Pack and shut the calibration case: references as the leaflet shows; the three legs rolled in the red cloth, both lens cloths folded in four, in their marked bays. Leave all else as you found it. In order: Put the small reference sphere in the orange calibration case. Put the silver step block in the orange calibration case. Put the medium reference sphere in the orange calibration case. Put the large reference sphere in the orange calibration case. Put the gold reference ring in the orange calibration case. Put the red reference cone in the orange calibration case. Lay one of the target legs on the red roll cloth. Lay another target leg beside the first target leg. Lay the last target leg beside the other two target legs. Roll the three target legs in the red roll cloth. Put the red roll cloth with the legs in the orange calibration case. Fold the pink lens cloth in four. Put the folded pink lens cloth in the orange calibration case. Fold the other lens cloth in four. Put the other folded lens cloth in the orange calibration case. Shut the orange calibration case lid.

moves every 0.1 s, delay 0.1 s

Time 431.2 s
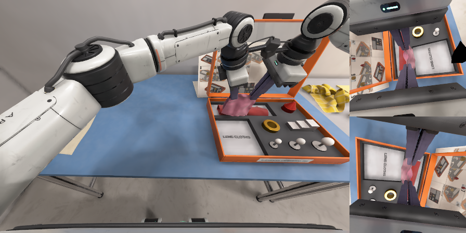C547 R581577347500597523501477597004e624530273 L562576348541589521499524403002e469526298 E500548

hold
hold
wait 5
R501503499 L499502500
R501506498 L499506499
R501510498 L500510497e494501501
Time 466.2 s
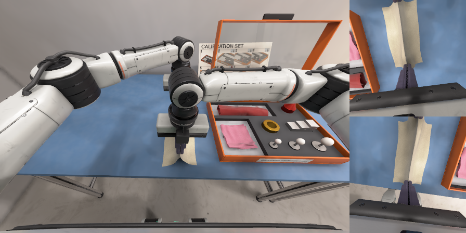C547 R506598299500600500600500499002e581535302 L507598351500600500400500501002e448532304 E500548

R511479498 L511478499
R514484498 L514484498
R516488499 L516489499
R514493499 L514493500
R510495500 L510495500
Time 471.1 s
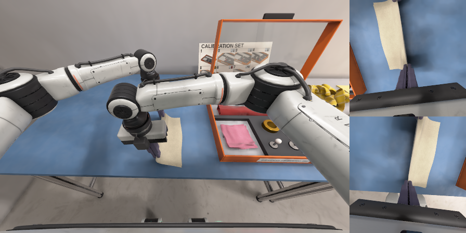C547 R483608299514599500599486498002e549536304 L484608351514599500401514502002e418540301 E500548

R489514500 L489513500500499498500
R490512500500500499500 L490512500
R492509500 L492510500
R494506500 L494507500
R497503500
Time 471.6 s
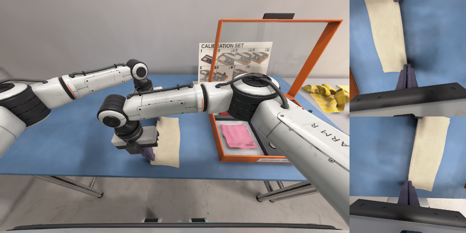C547 R478615299518598499598482498002e541540302 L479615351517598500402517501002e413544299 E500548

R499501500
hold
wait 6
R499500500500500500512 L499500501500500500512
R499500500500500500522 L498500501500500500522
R497499500500500501500 L497499500500500501500
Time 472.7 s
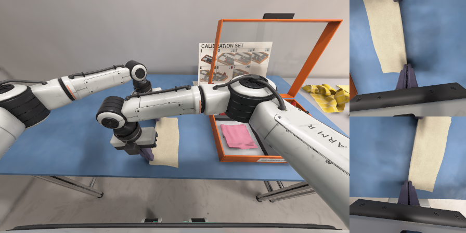C547 R477616299517599500599483498002e540540301 L478616351517599500401517501002e412544299 E500548

R495499500500500502515 L495499500500500502516
R494499500500500503500 L494500500500500503500
R494500500500500504500 L494500500500500504500
R496500500500500504500 L496499500500500504500
R497500500500500503500 L497500500500500503500
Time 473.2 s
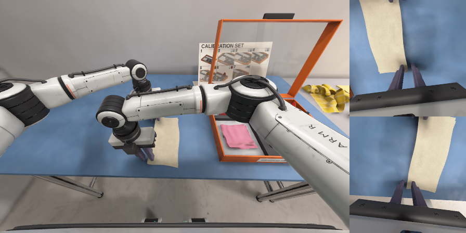C547 R474615299512599500599488498026e540541302 L475616351512599500401512501026e413544299 E500548

R496500500500500503500 L495500500500501503500
R493500500500500504500 L493500500500501504500
R491499501500500505500 L492499500500500505500
R492496501500500505503 L492497500500500505503
R494490500500500504500 L494490500500500504500
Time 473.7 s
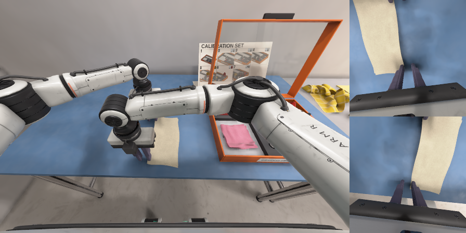C547 R471615299505600500600495498026e542542302 L472615351505600500400505502026e414542299 E500548

R496486500501500504500 L496486500500500504500e502488501
R498490500 L498490500
R499497500500500501500
hold
R500500500
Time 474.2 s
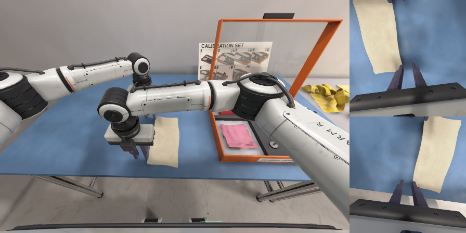C547 R469611299500600500600500498029e544540303 L470611351500600500400500502029e415538300 E500548

hold
hold
L500500500
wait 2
R503498500500497500500 L499497499500497500500
R507496501500494500505 L498495499500493500500
R511493501500490500500 L497493498500490500500
R515491502500487500509 L496491497500488500504
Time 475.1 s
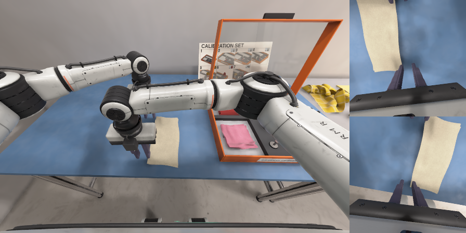C547 R471609299500600500600500505029e546540303 L470609350500600500400500495029e414538300 E500548

R517490502500486500500 L495490496500486500500
R518490503500484500504 L494490495500484500505
R518491504500483500500 L495491494499483500500
R518494506499484499500 L497492493498483500500
R517496507499484499500e515494501 L498495491498484499500
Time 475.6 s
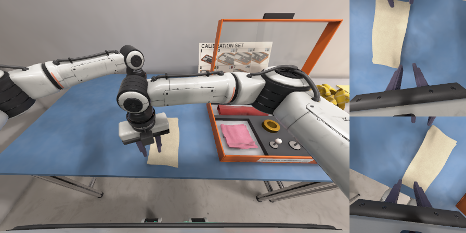C547 R481604301499600500594501534042e555537304 L467604348501600500406500466034e411536298 E500548

R516498508500484500505 L499497490498484499503
R515499509500483500500 L500498489498484499500e492498497
R516500510500483499503 L500499489497484498500e493498498
R516501510500484499500 L500499489497483498500e492500496
R515501509500484500500 L500500489497483498503e492501497
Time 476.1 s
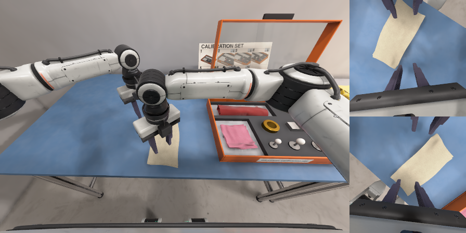C547 R489604306500600500578500562050e564536305 L467603342504600496421501438037e407535297 E500548

R513500510500484500500 L501500489497484498500
R511501511500483500504 L503500488498484498500
R509502511500483500500 L503501488498484497500
R508502511501484500500 L504501489498484496500
R506502512501484500500 L505502489498484496500
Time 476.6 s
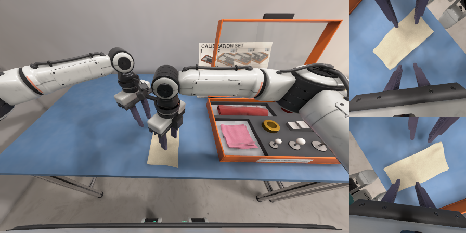C547 R496604312499600500555501584054e571536304 L468603336510599494445501417040e402536294 E500548

R505503512500484499504 L506502488498484496503
R504504512500484499500 L506503488498484496500
R504504512500483500500 L506503488498484496504
R504504512500483500500 L505502488498484496500
R503504512501484500500 L506502489498485496500e489500492
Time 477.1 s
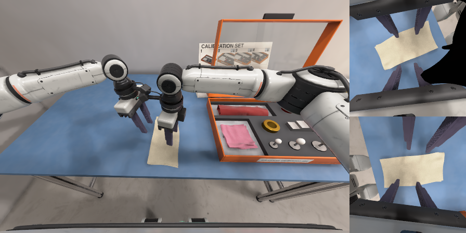C547 R498606318500600500529500596058e572537304 L471604330518598496470501405044e396539290 E500548

R502507510501485500500 L506504491498486496500
R501510509500487500503 L507505492499487496506
R499512506500491500500 L507506494499490497500
R498510503500495500500 L506506497499494497500
R499506501 L503504498500497498500
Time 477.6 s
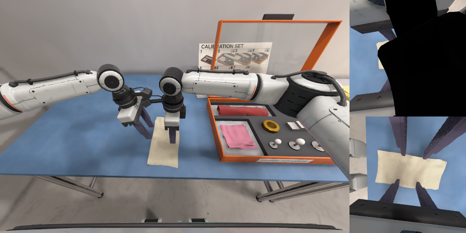C547 R499611323500600500503500600061e572540304 L475607325527596499497500400050e392541287 E500548

hold
hold
hold
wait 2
R500504500 L505507500500500500504
R500509501 L509514500500500500507
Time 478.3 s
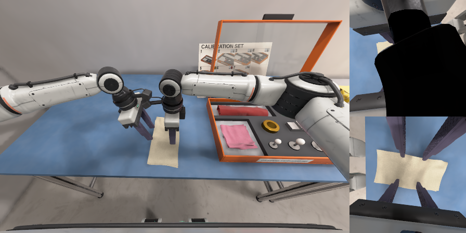C547 R499612323500600500502500600061e571541304 L475608325528596500498500400050e391542286 E500548

R500510502 L509516500
R499508502 L507514500
R499506500 L505511500
R500505499 L504509499
R500504500 L502506500
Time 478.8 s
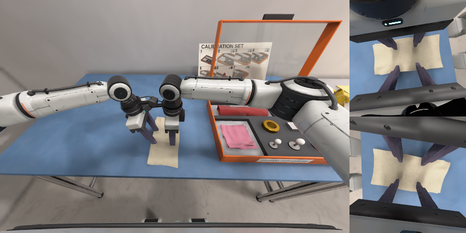C547 R499617324500600500502500600061e571543304 L479615325528596500498500400057e395545288 E500548

L501503500
R500501500 L500502500
hold
hold
R500501500500499500493 L500501500500500500494
hold
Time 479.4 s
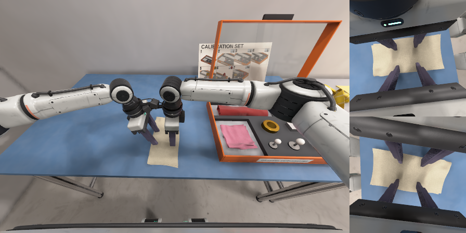C547 R499618324500600500502500600061e571544304 L479617325528596500498500400057e395546289 E500548

hold
hold
hold
hold
R500501500500500500493 L500501500500500500494
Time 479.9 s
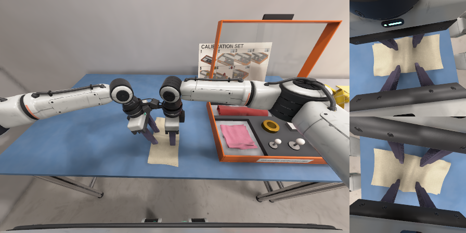C547 R499618324500600500501500600054e571544304 L480617325528596500498500400051e395546289 E500548

hold
hold
hold
R500501500500501500494 L500501500500500500494
hold
hold
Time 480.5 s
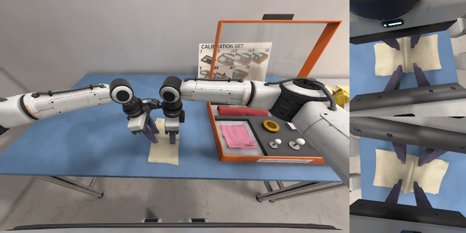C547 R499618324500600500502500600041e571544304 L480617325528596500498500400039e395546289 E500548

hold
R500501500500499500493 L500501500500500500494
hold
hold
hold
R500501500500500500494 L500501500500500500494
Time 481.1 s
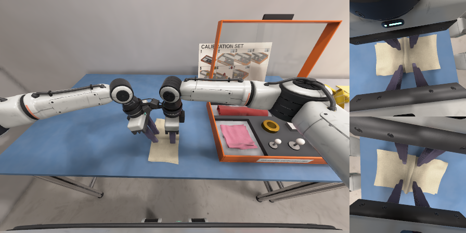C547 R499618324500600500501500600034e571544304 L480617325528596500498500400033e395546289 E500548

hold
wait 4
R500501500500501500492 L500501500500500500493
hold
hold
hold
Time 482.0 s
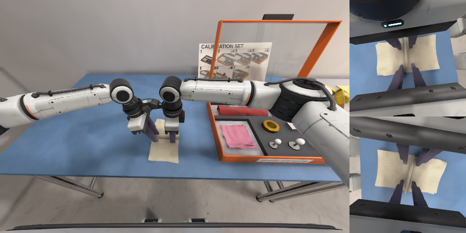C547 R499618324500600500502500600022e571544304 L480617324528596500498500400027e395546289 E500548

hold
hold
R500501500500499501494 L499502500500500500493
hold
R500501500500500500500
hold
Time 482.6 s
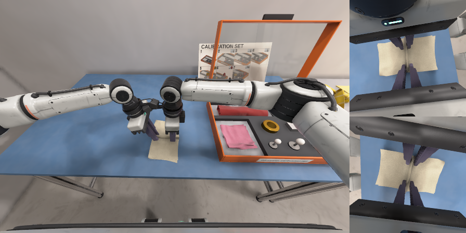C547 R499618324500600500501500600014e571544304 L480617325528596500498500400013e395546289 E500548

hold
hold
R500501500500500500494 L500502501500500501495
hold
L500501500500500500495
hold
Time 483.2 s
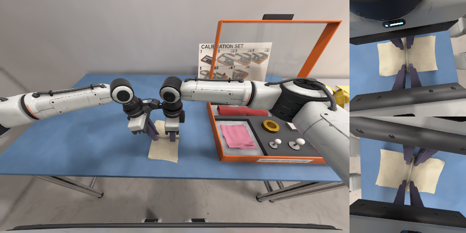C547 R499618324500600500501500600014e571544304 L480617325528596500498500400013e395546289 E500548

hold
hold
R500501501
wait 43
R500501500500500500495 L499502500499500500495
hold
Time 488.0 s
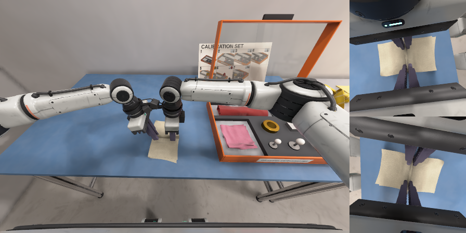C547 R499618324500600500501500600006e571544304 L480617325528596500498500400007e395546289 E500548

hold
hold
hold
hold
hold
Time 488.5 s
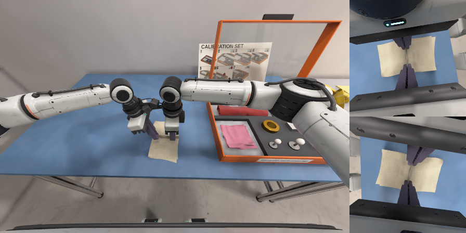C547 R498618324500600500501500600003e571544304 L480617325528596499498500400003e395546289 E500548

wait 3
R500498501 L500499500
R500495501 L500495500
R501490501e500492501 L500490501
R501486500e501489501 L500486501e499490501
R500484500 L500483500
R500483500 L500482500
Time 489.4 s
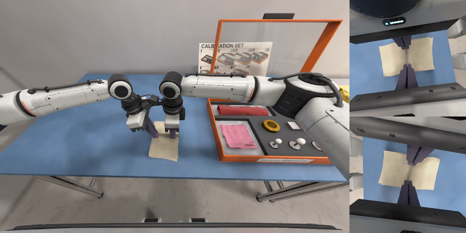C547 R499613324500600501501499600003e571540304 L480613325528596499498500400003e395543289 E500548

R500482500 L500483499
R500482500 L500482500
R500484499 L500484500
R500486500 L500486500
R500489500 L500489500
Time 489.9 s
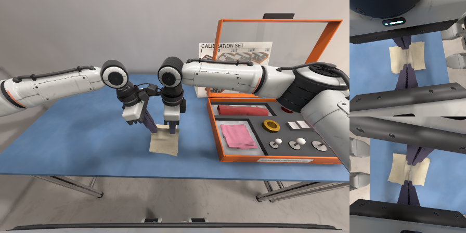C547 R499603324500600500501500600003e571536304 L480603324528596499498500400003e395539289 E500548

R500493500 L500492500
R500496500 L500496500
hold
hold
hold
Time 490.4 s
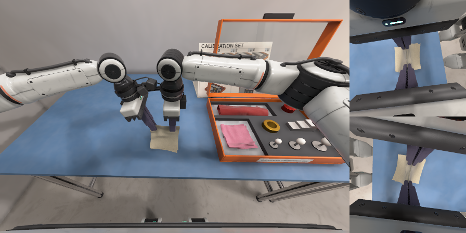C547 R499600324500600500501500600003e571534304 L480599324528596499498500400003e395538289 E500548

L500499500
R501496500 L500495501
R501490501 L500490501501500500500
R501483501501500500500 L500484501
R501479501 L501479501501500500500
R501475501501500500500 L501475501501500500500
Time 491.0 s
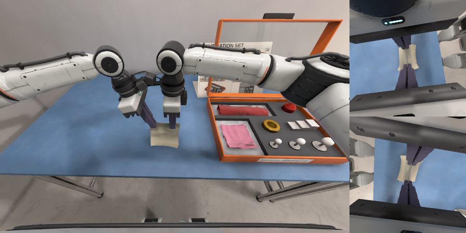C547 R499594324500600501501499600003e572532304 L480594325528596500498501400003e395536289 E500548

R502473502501500500500e499483499 L502473501502500500500
R505473502502500500500e502482498 L505473502
R510474503502500500500 L509475503502500500500
R516479504502500500500 L515479505502500499500
R521483505502500499500 L520482505502500499500e515487508
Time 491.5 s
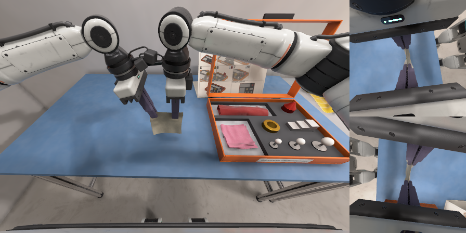C547 R502580325499600504501496600003e574524303 L483580326528596504498504400003e397530291 E500548

R524486507502500499500 L523486506503500499500
R526489507502500500500 L525489507503500498500
R527492507503500500500 L526491508503500498500
R527494508503500499500 L526494508503500498500
R528496508502501499500 L527496508502500498500
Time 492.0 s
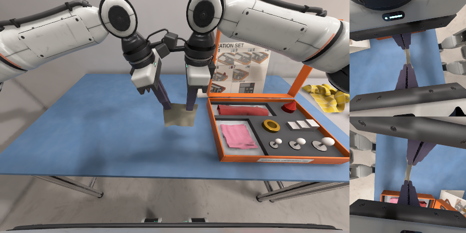C547 R516573329499600509501491600003e585521300 L497573330531595508498509400003e407525296 E500548

R528498508502501499500 L527497508502500498500
R528499508502500500500e522499490 L527498508503500498500
R528499508502500500500 L527499508
R528499508502500499500 L527499509502500499500
R528500508502500499500 L527499509503500498500e521496505
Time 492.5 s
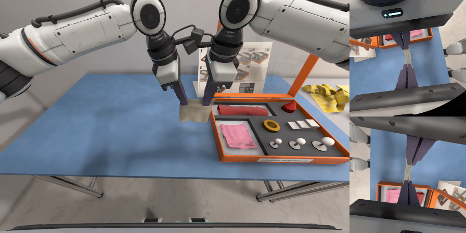C547 R531572334499599513502487599003e597522295 L512571334534594511498512401003e419524300 E500548

R527499508 L527499509503500498500e521496504
R527499508502500500500 L526499509503500499500e521497503
R528500508 L527499508503500499500
R528500508502500499500 L527499508502500498500
R528500507503500499500 L527500508502500498500
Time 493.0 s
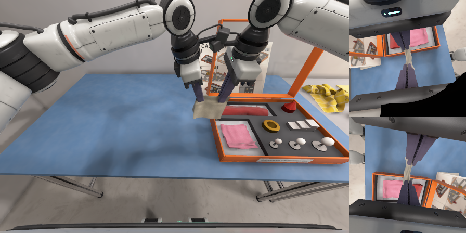C547 R546572338499599516501484599003e607523288 L527571338536592515498517401003e432522303 E500548

R528500507 L527501508503500498500
R528501507502500500500 L527501507
R528502507 L527502507502500499500
R529502506502500499500 L527502507502500498500
R528503505502501499500e514500485 L527503506503500498500
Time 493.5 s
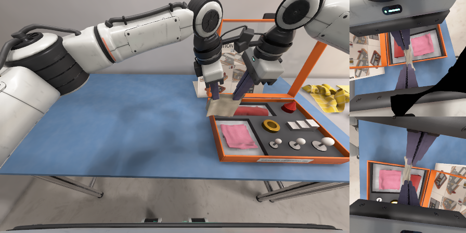C547 R561572342499598520501480598003e616526281 L543572342538591517498520402003e446523303 E500548

R528503505502501499500 L527503506
R528503505502500499500 L527503506502500499500
R526503505502500500500 L525503506502500499500e525499494
R523503504 L522503505502500499500
R518502503 L517501504502500499500
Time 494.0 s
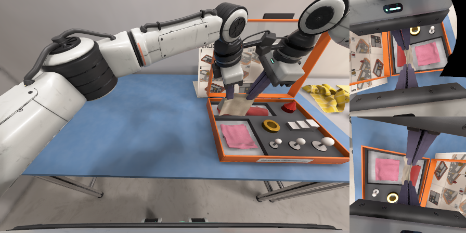C547 R576574344500597523502477597003e623527274 L557573345540589520498523403003e461524301 E500548

R513501502501500499500 L511501503
R507500501 L505501503
hold
hold
hold
hold
